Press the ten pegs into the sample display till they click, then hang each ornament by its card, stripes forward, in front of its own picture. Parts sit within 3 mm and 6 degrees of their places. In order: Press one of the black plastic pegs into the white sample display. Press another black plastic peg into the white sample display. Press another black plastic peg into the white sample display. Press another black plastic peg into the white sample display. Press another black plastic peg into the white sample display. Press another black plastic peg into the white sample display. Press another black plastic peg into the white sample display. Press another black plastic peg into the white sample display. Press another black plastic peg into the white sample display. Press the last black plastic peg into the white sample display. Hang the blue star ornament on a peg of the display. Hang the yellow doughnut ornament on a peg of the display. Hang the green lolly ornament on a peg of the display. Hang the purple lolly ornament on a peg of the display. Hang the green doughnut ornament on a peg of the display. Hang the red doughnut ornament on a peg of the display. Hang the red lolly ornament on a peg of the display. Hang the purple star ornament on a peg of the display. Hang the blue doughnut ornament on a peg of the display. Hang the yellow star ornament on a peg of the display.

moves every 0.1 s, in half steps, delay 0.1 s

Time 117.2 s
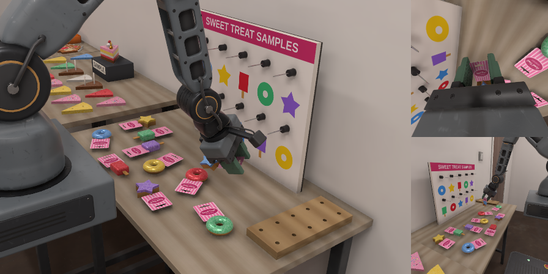C525 R519616467551582528470547417033e470495440

R482486537501476470500
R481484536500478469500
R482484537500478469500
R482486537500478469500
R484486538498480467500
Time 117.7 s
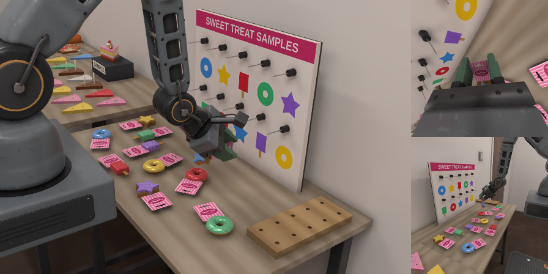C525 R514612478564565540503551414033e468497447

R484486538498482467500
R483486540497482466500
R484488538497482466500
R487488538497484466500
R487488541497484466500
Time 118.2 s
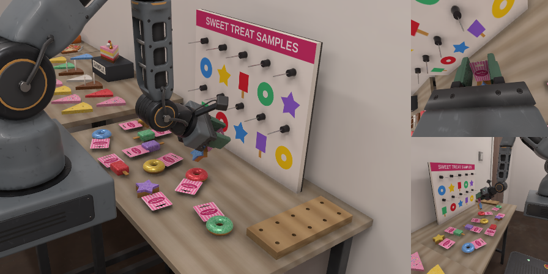C525 R510608488574545550532543415033e465502456

R488486542495486465500
R493486540495488465500
R495488540494490464500
R498490540494490464500
R502490538494494464500
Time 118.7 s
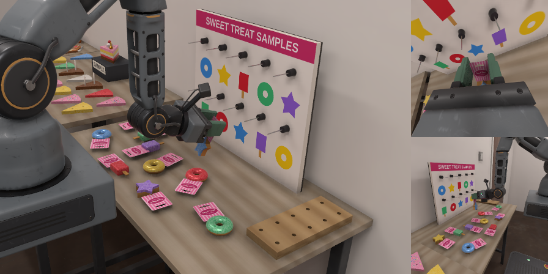C525 R508605499579523557552524418033e463510464

R508490538494496464500
R512492533494498466500
R514494524494500472500
R513496516497502482500
R508498509497502487500
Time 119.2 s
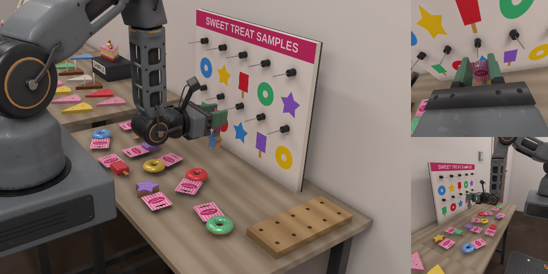C525 R511603507581503558558503419033e463518469

R503498505
hold
hold
hold
R503498503500502500500
